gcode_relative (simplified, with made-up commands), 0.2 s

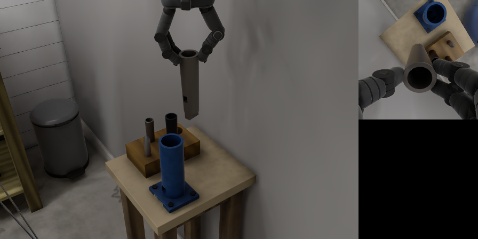R 691 -219 1086, 3 3 -100, -89 46 -1, 34, tips 0 -29 176, 15 28 178, -15 27 178. Camera 396 -968 1459, 28 78 -56, 94 -35 -3

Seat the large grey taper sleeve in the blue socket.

G91 G1 X-25.9 Y-23.2 Z12.6 A-0.4 B1.1 C-4.4 S18.8
